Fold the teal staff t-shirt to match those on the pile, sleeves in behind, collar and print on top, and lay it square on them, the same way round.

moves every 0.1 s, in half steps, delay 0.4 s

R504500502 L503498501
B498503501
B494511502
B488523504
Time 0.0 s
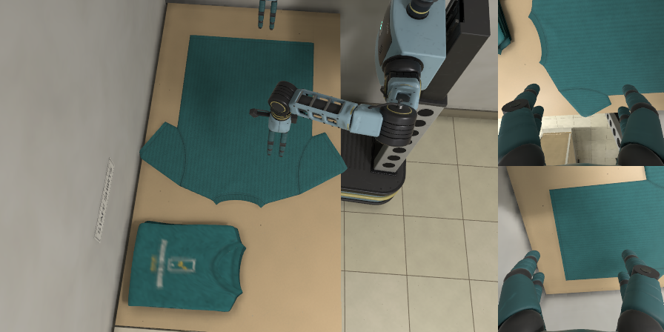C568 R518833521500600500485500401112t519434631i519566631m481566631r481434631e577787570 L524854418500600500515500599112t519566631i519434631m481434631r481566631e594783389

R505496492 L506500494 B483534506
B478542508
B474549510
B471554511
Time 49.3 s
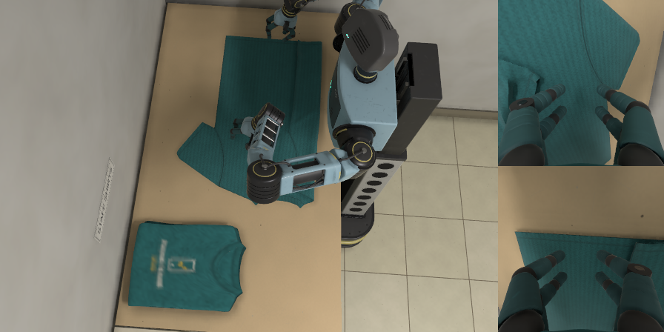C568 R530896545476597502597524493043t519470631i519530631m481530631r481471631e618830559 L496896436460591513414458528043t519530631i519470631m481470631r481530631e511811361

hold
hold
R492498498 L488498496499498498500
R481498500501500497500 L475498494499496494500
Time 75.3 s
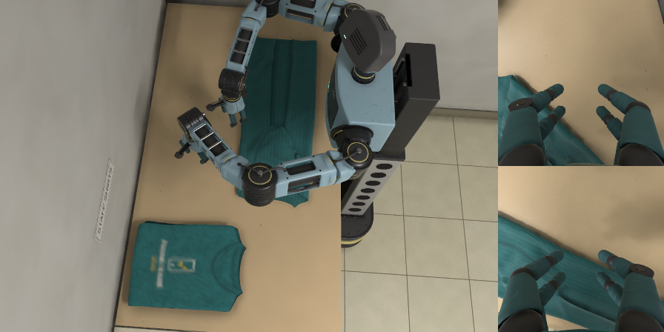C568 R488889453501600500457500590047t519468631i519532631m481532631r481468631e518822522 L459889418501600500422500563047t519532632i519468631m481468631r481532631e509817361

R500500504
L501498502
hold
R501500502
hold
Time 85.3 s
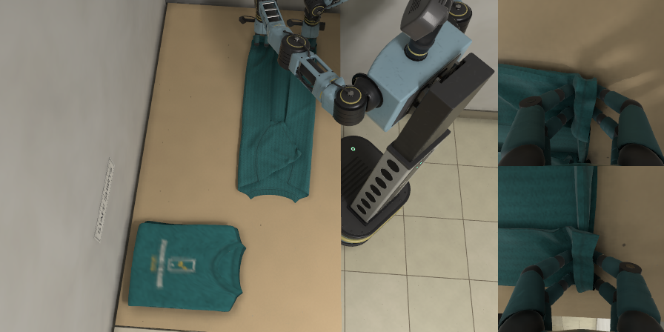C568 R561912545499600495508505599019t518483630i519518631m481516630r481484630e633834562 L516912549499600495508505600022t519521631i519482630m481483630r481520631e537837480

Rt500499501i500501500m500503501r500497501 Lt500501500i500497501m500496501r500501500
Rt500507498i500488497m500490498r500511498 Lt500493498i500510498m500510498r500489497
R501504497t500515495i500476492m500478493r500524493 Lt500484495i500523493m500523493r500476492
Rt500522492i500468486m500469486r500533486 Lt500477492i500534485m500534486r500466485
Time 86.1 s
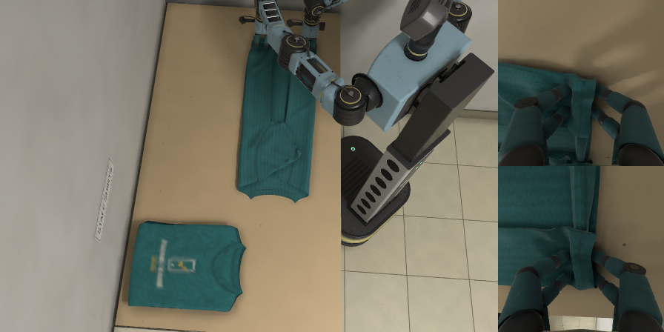C568 R561912545500600495508505600021t518479629i519517629m481517629r481481629e632834562 L516912548499600495508505600023t519520629i519481629m481481629r481517629e537837480

Rt500500501i500499501m500497500r500503500 Lt500499501i500501501m500503500r500497500
R502506499t500499502i500501502m500499501r500501501 Lt500500501i500500502m500502501r500499501
Rt500499501i500501501m500500501 Li500499502m500501501r500499501
R502506499t500498501i500503501m500501501r500499501 Lt500501500i500497501m500499501r500501501
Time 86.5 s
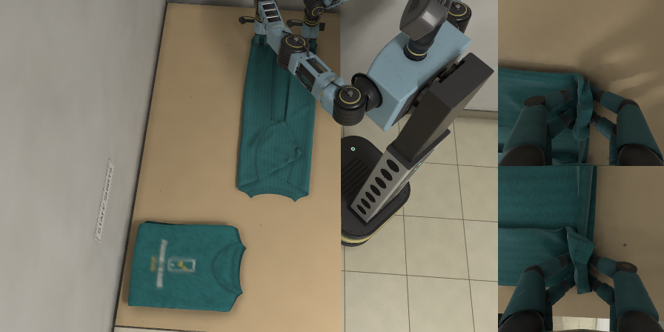C568 R561913544500600495508505600003t518488628i519507626m481510627r481489627e633834562 L516913549499600495508505600003t519512627i519492626m481490627r481509626e537837480

R502506499t500496502i500504502m500503502r500496502 Lt500502501i500495502m500496502r500504502
Rt500497502i500506502m500504502r500495502 Lt500503502i500492503m500494503r500506503
R502504499t500500502i500503502m500501501r500498502 Lt500499501i500496503m500497502r500503502
Rt500504499i500491497m500491497r500508498 Lt500494498i500506499m500507498r500492497
Rt500511495i500479491m500480491r500519492 Lt500486493i500519491m500519491r500479490
Rt500515493i500475487m500475487r500523488 L501504497t500484492i500523488m500523488r500475487
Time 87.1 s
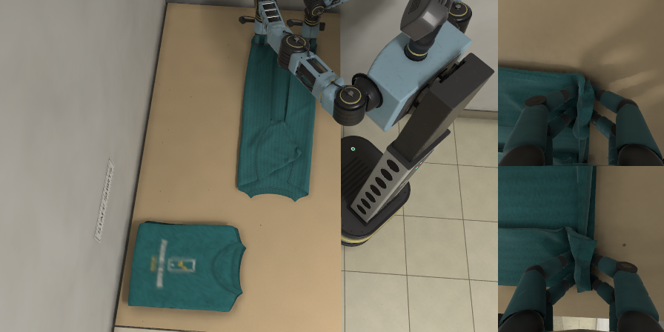C568 R561912545500600495508505600008t518487629i519511629m481512630r481488629e633835562 L516912549499600495508505600008t519514630i519490628m481489629r481511629e537837480

Rt500514493i500477487m500476487r500524487 Lt500485492i500522487m500523487r500475486
Rt500517492i500473483m500472483r500528484 Lt500481490i500528482m500530482r500469480
Rt500519490i500470480m500469480r500530481 Lt500480489i500529481m500531480r500468479
Rt500520489i500469478m500468478r500532479 L501504497r500468478
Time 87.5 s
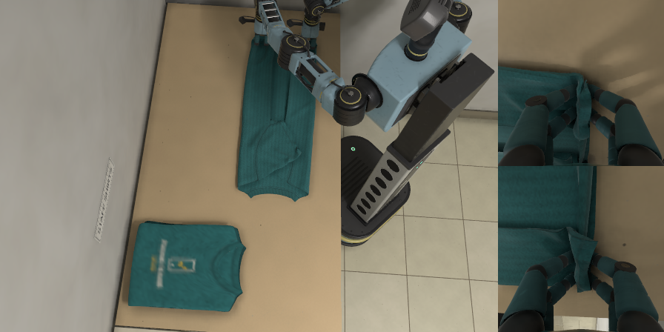C568 R561912544500600495508505600004t519489629i519509629m481510630r481489629e633835562 L516912548499600495508505600004t519512630i519491629m481490629r481510629e537837480

hold
Ri500469478m500468478
R502506499
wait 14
R502498499 L501498497
R502490496 L502490496
R501482494 L501480494
R502474492503500501500 L501472490t500479489
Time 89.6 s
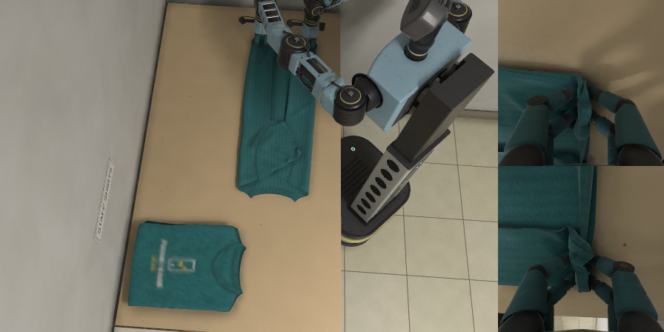C568 R561912544500600495508505600002t519490629i519508629m481509629r481490629e632835562 L516912548499600495508505600002t519511629i519493628m481491628r481510629e537837480

R501466490 L501464487502502499500
R501462487503500501500 L502460485
R500460486 L501458483502500499500
R499456484503500501500 L498456482502500499500
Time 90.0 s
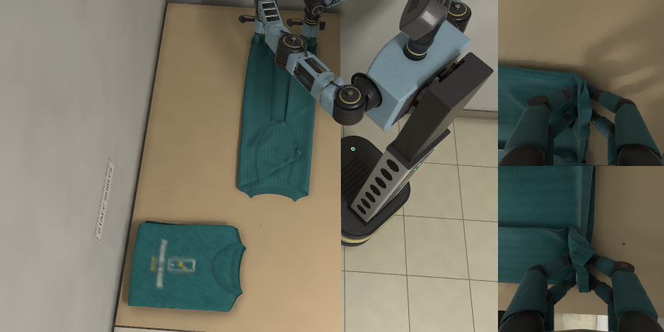C568 R561911544500600495509505599002t519490629i519508629m481509630r481491629e633834562 L516911548499600495508505600001t519511629i519493628m481492628r481510629e535835479

R500452481 L498452478502500499500
R500448477503500498500 L499448475503500498500
R499446472503500498500 L498444471
R499446468 L499444468503500501500
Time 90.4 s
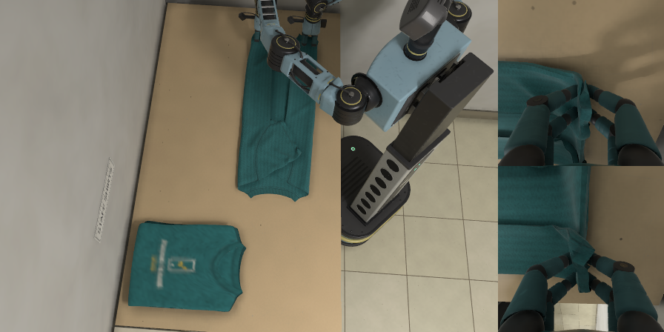C568 R561904542499600496508504600002t519490629i519508629m481509630r481491629e633831563 L516904546499600496509504600001t519511629i519493628m481492628r481510629e529830475

R498446466503500501500 L498446466503500501500
R498448466503500501500 L499446465
R498450466 L498450463502500499500
R498454466502500499500 L497454464
